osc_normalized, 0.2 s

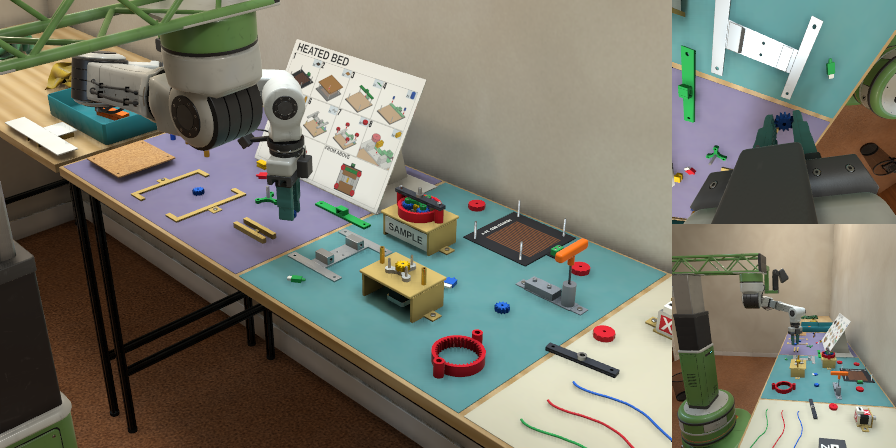R 585 165 100, 0 0 -100, -85 -53 0, 26. Base. Camera -407 -1126 934, 57 67 -47, 75 -66 -3

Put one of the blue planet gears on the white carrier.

[0.033, -0.304, 0.046, 0.000, 0.000, 0.000, 1.00, 0.000, 0.000, 0.000]
